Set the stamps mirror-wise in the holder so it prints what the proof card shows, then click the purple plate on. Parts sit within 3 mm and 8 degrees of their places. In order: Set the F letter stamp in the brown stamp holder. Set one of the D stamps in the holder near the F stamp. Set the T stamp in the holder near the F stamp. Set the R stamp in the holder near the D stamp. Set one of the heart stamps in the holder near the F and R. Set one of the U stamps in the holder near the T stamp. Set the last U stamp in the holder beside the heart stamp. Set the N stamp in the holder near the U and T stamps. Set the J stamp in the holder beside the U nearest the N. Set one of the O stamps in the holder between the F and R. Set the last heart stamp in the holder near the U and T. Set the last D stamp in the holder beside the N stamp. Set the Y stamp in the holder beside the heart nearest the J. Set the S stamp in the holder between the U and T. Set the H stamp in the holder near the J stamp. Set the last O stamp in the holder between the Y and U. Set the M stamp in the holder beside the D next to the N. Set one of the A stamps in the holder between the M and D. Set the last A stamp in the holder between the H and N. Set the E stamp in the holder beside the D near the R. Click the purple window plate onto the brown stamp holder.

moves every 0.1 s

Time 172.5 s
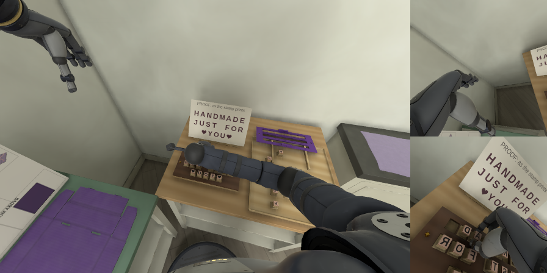C550 R495656348500600500526500597005t517532624i516559626m506545563r490543556l478542551e566614300 L424547339500600500522500402096t515512623i521394624m504394625r487393622l472396602e376538269

hold
hold
hold
hold
Rt501512497i502488496
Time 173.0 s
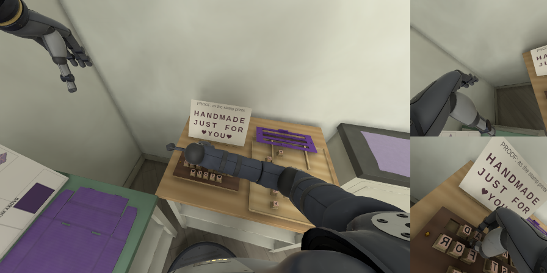C550 R495656348500600500526500597005t517532624i516559626m506545563r490543556l478542551e566614300 L424547339500600500522500402096t515512623i521394624m504394625r487393622l472396602e376538269

R500500500t500504499i500496499
Rt500499500i500501500
Rt500498500i500502500
R500499500t500497500i500503500
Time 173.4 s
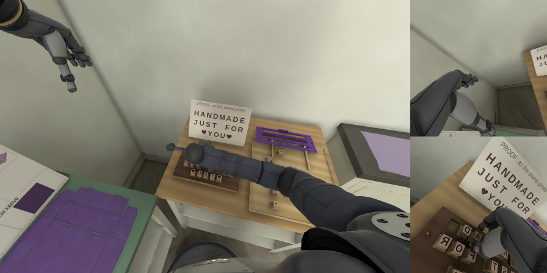C550 R495656348500600500526500597009t516529625i516561626m507545563r490543556l478542551e566614300 L424547339500600500522500402096t515512623i521394624m504394625r487393622l472396602e376538269

R500498500t500496500i499505500m500500501r500500501
R500495500t499495500i499507500m500500502r500499502l501498503
R501490500t499497500i499504500m500499507r500498506l501497503
R503481500t499497500i500505500m500500505r500499504l500499505
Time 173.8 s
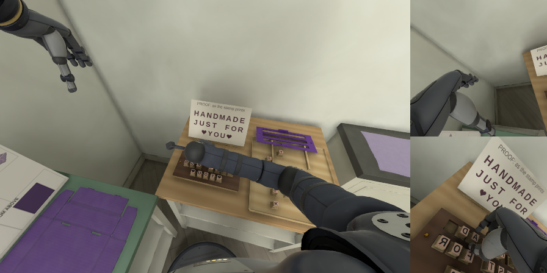C550 R495653348500600500526500597016t516525625i515567626m507544567r490541560l479539554e566613300 L425547339500600500522500402096t515512623i521394624m504394625r487393622l472396602e376538269

R508474501t499499500m500500503l500500503e507491508
R521478502500499500500m500499504r500500502l500500502e520490506
R537487504r500500502l501500502e535491499
R552495505500498500500m500499504r500500502e549489491
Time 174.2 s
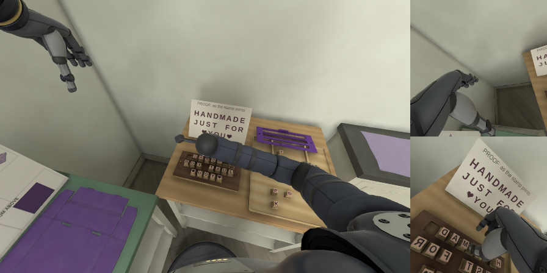C550 R507645349500600500525500597018t515524625i515570626m507543572r490541562l478539557e575610302 L425547339500600500522500402096t515512623i521394624m504394625r487393622l472396602e376538269

R563498506500498500500i500499500r500500502l501500502e559484484
R568500507500498500500m500501502r500500502l500500502e562479479
R569500507500498500500r500500502e561474476
R568500507500497500500e558468475
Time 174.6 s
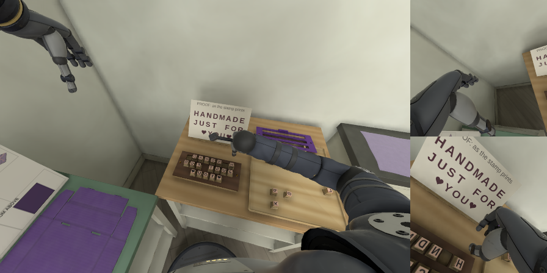C550 R536645353500600501522500598018t515524625i515569626m507543574r490541565l478539559e601601294 L424547339500600500522500402096t515512623i521394624m504394625r487393622l472396602e376538269

R568500507500497500500r500499501
R569500507500498500500
R569500506500498500500r500499501
R568503506500498500500
